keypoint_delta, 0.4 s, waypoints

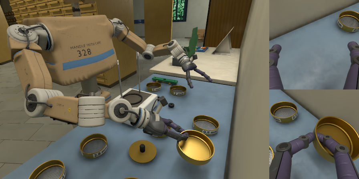R 141 352 370, 86 50 10, 17 -8 -98, 0, tips 0 -6 144, 0 6 146. L 344 344 738, 39 57 -72, -88 -1 -47, 126, tips 0 75 146, 0 -74 147. Base. Camera 461, -3 44 90, 100 6 0

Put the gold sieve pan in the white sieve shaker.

R500501498499499506500498497t500524484i500460470 L499500499501502502502498500 B492516466
